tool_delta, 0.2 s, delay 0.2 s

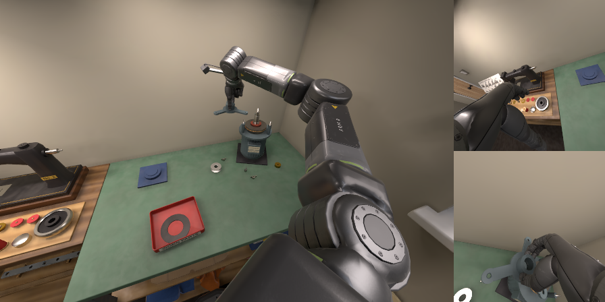R 18 314 692, 0 100 0, 10 0 99, 34, tips 15 21 124, 24 70 125, 5 71 125, -10 43 56, -22 42 51. L -477 231 196, 0 100 0, 69 0 -72, 96, tips 15 12 123, 21 -106 124, 4 -106 125, -13 -107 122, -28 -104 102. Base. Head -44 40. Camera 650, 0 65 76, 100 -1 0

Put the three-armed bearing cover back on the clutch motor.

R404534481500500513485t501519495i499490498m500490497r500500500l501499501 L500500500 B500500500
